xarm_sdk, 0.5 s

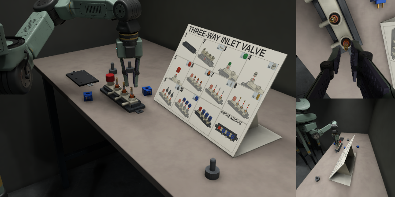R 604 -80 956, 0 0 -100, 91 -42 0, 18. Base. Camera 85 -993 1391, 49 76 -44, 83 -55 -2
arm.set_servo_cartesian([603.8, -79.9, 956.1, -180.0, 0.2, 65.1])
arm.set_gripper_position(125)
base.move(0.0, 0.0, 0.0)

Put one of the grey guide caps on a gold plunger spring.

arm.set_servo_cartesian([636.8, 26.7, 972.5, -179.9, -0.2, 71.9])
arm.set_gripper_position(198)
base.move(0.1, 0.0, 0.0)
